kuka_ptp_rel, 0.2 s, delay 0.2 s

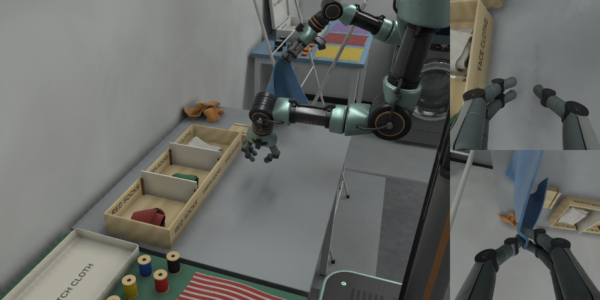R joints -11 28 127 22 -74 -86, 485 -294 296, 62 7 -78, -21 97 -8, 0, tips 0 -8 147, 12 5 148, -12 5 147. L joints 0 -3 90 22 -81 -2, 450 120 107, 15 -41 -90, -99 -3 -15, 25, tips 0 22 146, 12 -21 147, -12 -21 147. Torso joints 940. Base. Camera 126 1246 800, 32 -81 -50, -93 -36 -1

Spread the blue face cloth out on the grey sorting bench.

R: PTP_REL {A1 0.10, A2 2.53, A3 2.22, A4 2.05, A5 0.03, A6 7.72}
L: GRIP(25.4)
